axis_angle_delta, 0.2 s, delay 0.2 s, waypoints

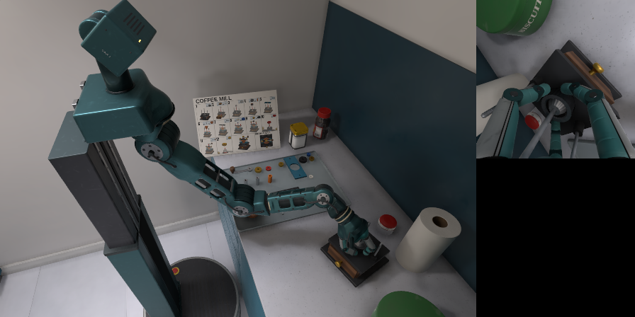R 659 -267 103, 35 -22 -91, -45 81 -37, 59, tips 0 -19 152, 16 9 154, -65 37 154. Base. Camera 191 -666 991, 13 72 -68, 98 -21 -4

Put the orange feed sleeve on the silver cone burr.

position: 0.0 -0.2 7.2; rotation: -0.18 -0.98 -0.11 0.5; gripper: 5.6; thumb: 0.0 0.1 0.0; index: -0.2 -0.1 -0.2; middle: 0.0 0.0 0.0
base: 0.0 0.0 0.0
